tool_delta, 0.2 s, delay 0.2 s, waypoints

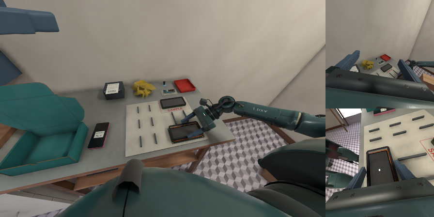R 118 446 313, -78 60 -18, -22 0 98, 81. L -205 7 204, 42 14 90, 87 20 -44, 110. Base. Head -13 45. Camera 489, 0 70 71, 100 0 0

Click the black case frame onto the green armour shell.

R497498501501499500498 L500500500 B501500500
